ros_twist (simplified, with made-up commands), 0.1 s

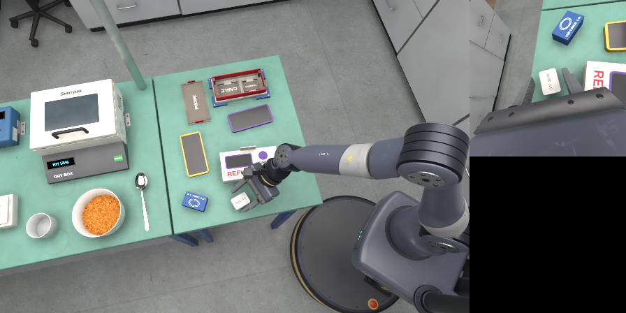R 548 220 44, 29 62 -73, 91 -42 0, 58. Base. Camera 454 383 977, 19 -27 -94, -83 -56 -1

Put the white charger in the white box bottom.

twist: {linear: {x: -0.004, y: 0.000, z: -0.016}, angular: {x: 0.00, y: 0.00, z: 0.00}}
gripper: {position: 0.058}
cmd_vel: {linear: {x: 0.000, y: 0.000}, angular: {z: 0.00}}
